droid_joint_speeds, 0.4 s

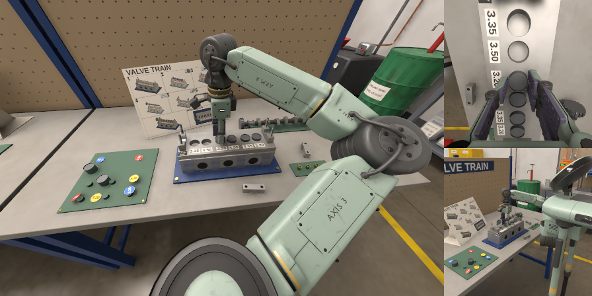R joints 67 108 -67 110 -64 104 -40, 632 -51 131, 0 0 -100, 100 1 0, 34. Torso joints 589. Base. Head -7 45. Camera 237 -10 461, 70 -9 -70, -12 -99 0

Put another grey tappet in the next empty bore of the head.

[0.00, -0.02, -0.02, 0.03, -0.02, -0.02, 0.01, 0.74, 0.000, 0.000, 0.000, 0.000, 0.00, 0.00]
